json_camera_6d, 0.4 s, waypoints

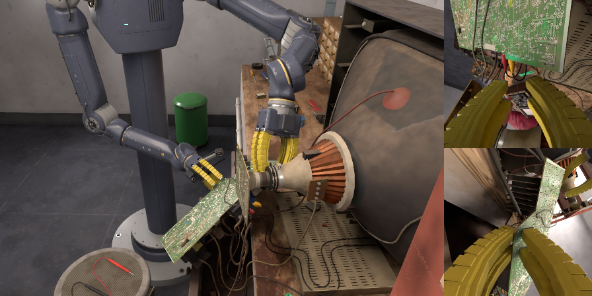R -5 114 1094, 55 34 -76, -42 -67 -61, 4. L 113 67 826, -15 99 -1, 92 15 36, 23. Camera 685, 0 -84 -54
{"right": {"position": [-0.005, 0.114, 1.094], "rotation": [0.721, -0.653, 0.230, -0.416, -0.674, -0.610], "gripper": 0.004}, "left": {"position": [0.113, 0.067, 0.826], "rotation": [-0.358, -0.045, 0.933, 0.921, 0.148, 0.360], "gripper": 0.023}}

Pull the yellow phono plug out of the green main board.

{"right": {"position": [-0.009, 0.110, 1.094], "rotation": [0.725, -0.644, 0.242, -0.391, -0.675, -0.625], "gripper": 0.000}, "left": {"position": [0.113, 0.067, 0.826], "rotation": [-0.358, -0.045, 0.933, 0.921, 0.148, 0.360], "gripper": 0.021}}
